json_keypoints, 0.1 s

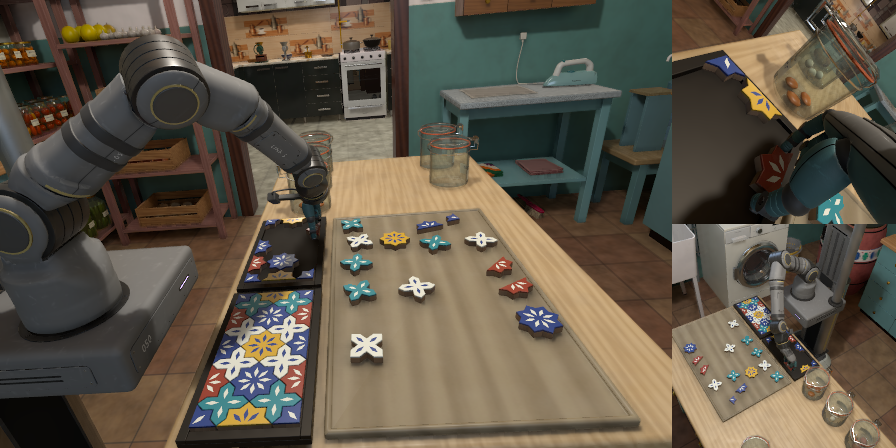R 401 344 807, 0 2 -100, 1 100 2, 35, tips 13 6 104, 13 71 105, 6 37 57. Base. Camera 491 -485 1223, -4 90 -44, 100 1 -8
{"arm": {"points": [400.6, 341.1, 926.5, 400.3, 316.1, 806.0, 400.7, 371.0, 807.1], "thumb": [12.7, 6.4, 104.4], "index": [12.7, 71.1, 105.2], "middle": [5.5, 36.7, 57.2]}, "base": [0.0, 0.0, 0.000]}

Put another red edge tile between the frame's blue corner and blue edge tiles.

{"arm": {"points": [400.3, 340.9, 932.9, 400.1, 315.8, 812.3, 400.5, 370.9, 813.5], "thumb": [12.7, 6.6, 104.5], "index": [12.8, 71.4, 105.2], "middle": [5.5, 36.7, 61.3]}, "base": [0.0, -0.1, 0.000]}
